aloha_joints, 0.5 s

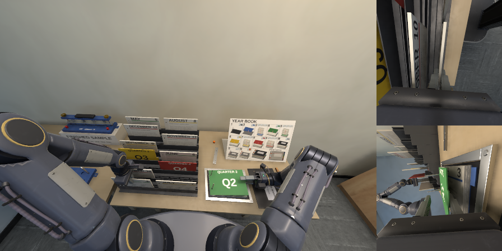R joints 38 66 -19 81 46 94 102, 369 -293 851, 0 98 -21, 0 -21 -98, 43. L joints 19 20 -6 130 -38 27 -81, 310 322 912, 0 0 -100, -100 0 0, 5. Torso joints 578. Base. Camera 54 4 1595, 71 4 -70, 5 -100 0
[0.327, 0.350, -0.107, 2.267, -0.661, 0.467, -1.415, 0.04, 0.669, 1.152, -0.330, 1.421, 0.804, 1.633, 1.782, 0.39, 0.578, 0.000, 0.000, 0.000]

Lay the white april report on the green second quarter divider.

[0.331, 0.263, -0.065, 2.261, -0.597, 0.562, -1.467, 0.00, 0.700, 1.160, -0.339, 1.352, 0.786, 1.687, 1.797, 0.46, 0.578, 0.000, 0.000, 0.000]
